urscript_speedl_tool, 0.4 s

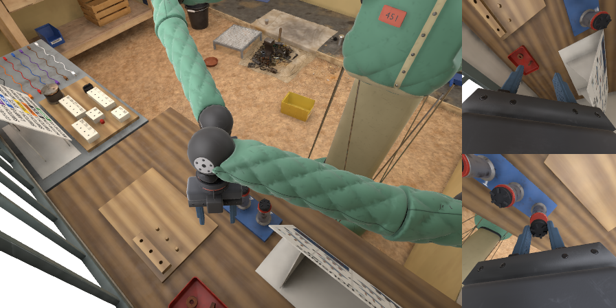R -63 724 502, 0 100 0, -99 0 -15, 33. L -62 608 282, -3 98 -18, 100 4 5, 60. Base. Camera 888, -4 79 61, 100 5 0

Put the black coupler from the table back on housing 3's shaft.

speedl(in_tool([0.000, -0.001, 0.006, 0.00, 0.00, 0.00]), a=5) # right
rq_move(254) # right
speedl(in_tool([0.000, 0.000, -0.001, 0.00, 0.00, 0.00]), a=5) # left
rq_move(117) # left
set_base([0.000, 0.000, 0.000])
